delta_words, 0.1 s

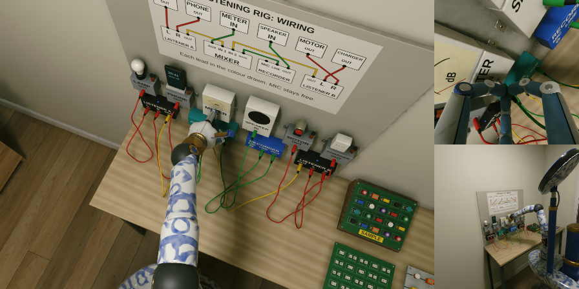R -1 1043 497, 28 66 70, -25 75 -61, 8, tips 0 -11 131, 12 5 132, -12 5 132. Base. Camera 1282, 1 93 38, 100 -1 0

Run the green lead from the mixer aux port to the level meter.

R right 1 away 1 close 8t500500501i485497489m515498489 B500500500
